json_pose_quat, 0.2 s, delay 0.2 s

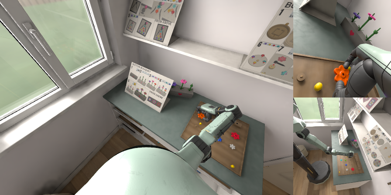R 554 -451 845, 0 0 -100, 93 38 0, 22, tips 22 27 129, 23 84 130, 8 52 80, -13 49 72. Base. Camera 107 -1 1618, 64 0 -77, 0 -100 0
{"arm": {"position": [0.554, -0.451, 0.845], "rotation": [0.000, 0.559, 0.829, 0.000], "gripper": 0.022, "thumb": [0.022, 0.027, 0.129], "index": [0.023, 0.084, 0.130], "middle": [0.008, 0.052, 0.080], "ring": [-0.013, 0.049, 0.072]}, "base": [0.000, 0.000, 0.000]}

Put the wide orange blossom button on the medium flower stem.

{"arm": {"position": [0.607, -0.445, 0.884], "rotation": [0.016, 0.603, 0.797, 0.012], "gripper": 0.007, "thumb": [0.022, 0.034, 0.127], "index": [0.024, 0.078, 0.128], "middle": [0.008, 0.053, 0.077], "ring": [-0.013, 0.050, 0.068]}}
